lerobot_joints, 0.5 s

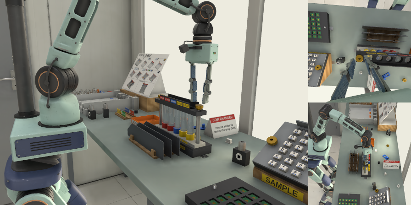R joints 36 21 16 93 -6 67 -42, 481 -190 221, 0 0 -100, -41 91 0, 35. Torso joints 355. Base. Camera -27 -887 383, 42 88 -21, 90 -43 0
{"j1.pos": 35.6, "j2.pos": 20.6, "j3.pos": 16.2, "j4.pos": 93.0, "j5.pos": -5.9, "j6.pos": 67.5, "j7.pos": -42.2, "grip.pos": 25, "t1.pos": 354.9, "forward.pos": 0.0, "left.pos": 0.0, "turn_left.pos": 0.0}

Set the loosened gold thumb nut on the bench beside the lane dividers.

{"j1.pos": 27.2, "j2.pos": 19.9, "j3.pos": 5.3, "j4.pos": 93.2, "j5.pos": -1.7, "j6.pos": 66.9, "j7.pos": 18.3, "grip.pos": 25, "t1.pos": 355.2, "forward.pos": -0.2, "left.pos": 0.0, "turn_left.pos": 0.0}
